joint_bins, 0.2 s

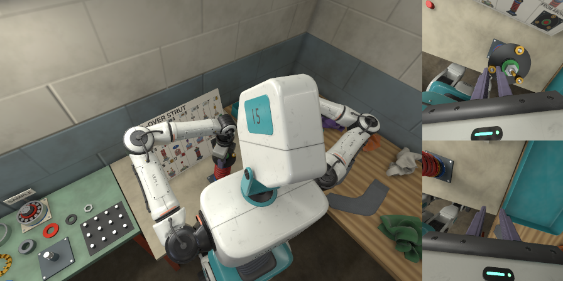R joints 104 76 -91 118 -81 99 22, 371 -350 1027, 0 0 -100, 36 -93 0, 36. L joints 113 8 -98 106 -69 79 136, 329 -33 1023, -1 0 -100, 65 -76 0, 19. Torso joints 388. Base. Camera -102 238 1856, 54 -27 -80, -42 -91 2

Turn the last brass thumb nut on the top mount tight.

128 128 128 128 128 128 128 71 119 130 136 130 121 137 48 19 128 128 128 128
